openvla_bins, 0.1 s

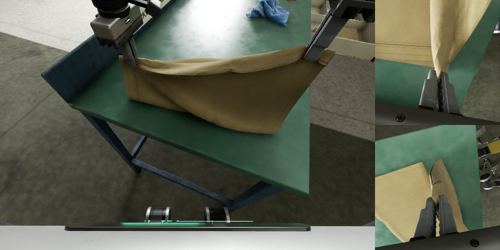R 226 -133 295, 0 56 83, -36 77 -52, 7. L -147 -172 441, 1 51 86, -36 80 -48, 5. Base. Head 0 57. Camera 644, 0 -54 -84

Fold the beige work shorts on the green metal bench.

131 124 136 129 128 127 14 129 125 133 129 127 127 9 128 128 128 128 128
